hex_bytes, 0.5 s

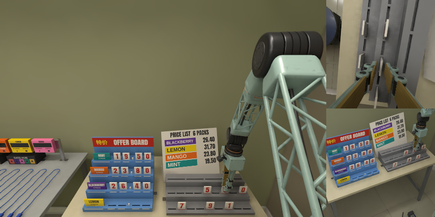R 377 738 677, -1 100 0, 0 0 100, 24. Base. Camera 857, 0 34 94, 100 0 0

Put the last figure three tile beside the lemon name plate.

802800863800800800DD1800800800
